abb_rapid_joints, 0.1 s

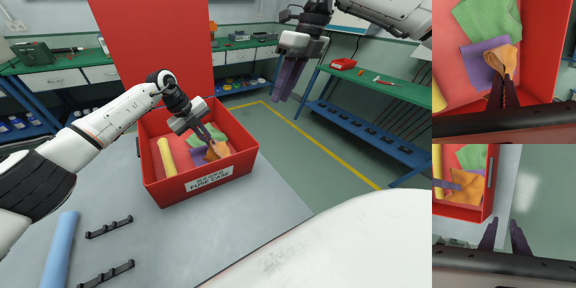R joints 131 64 -114 83 -67 103 20, 451 -407 1077, 0 13 -99, 0 -99 -13, 28. L joints 81 -10 -72 47 -89 80 57, 507 -180 920, -11 -44 -89, 7 -90 44, 5. Torso joints 330. Base. Head -25 45. Camera 144 -34 1301, 64 -30 -71, -42 -91 0
T_ROB_R: MoveAbsJ [130.6,63.6,-113.5,83.0,-66.9,103.1,19.8], vmax, fine, tool0;
T_ROB_R: g_MoveTo 28.2;
T_ROB_L: MoveAbsJ [81.4,-10.3,-72.4,47.3,-88.9,80.2,57.2], vmax, fine, tool0;
T_ROB_L: g_MoveTo 5.1;
Set_torso [329.8];
Set_base [0.0,0.0,0.0];
Set_head [-25.0,45.0];

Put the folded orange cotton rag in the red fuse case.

T_ROB_R: MoveAbsJ [130.6,63.6,-113.5,83.0,-66.8,103.1,19.9], vmax, fine, tool0;
T_ROB_L: MoveAbsJ [80.3,-8.9,-72.5,49.4,-89.2,79.1,56.9], vmax, fine, tool0;
T_ROB_L: g_MoveTo 4.1;
Set_base [-0.2,0.0,0.0];
